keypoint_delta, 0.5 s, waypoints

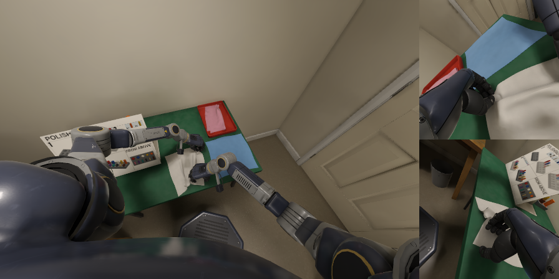R -50 733 233, -3 100 -1, -100 -3 1, 40, tips 15 20 124, 21 74 125, 4 74 125, -12 76 122, -27 77 109. L -71 741 420, 1 100 1, -97 1 -23, 0, tips 16 -45 121, 21 -60 125, 4 -58 125, -12 -54 122, -28 -56 109. Base. Head 12 56. Camera 755, 0 83 56, 100 0 0

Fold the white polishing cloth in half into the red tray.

R506502504499502502490499500t500500500m500500500r500500500l500500500 L499504500498499499498499499t501491496i499510496m500505498r500499500l500500500 B500500500
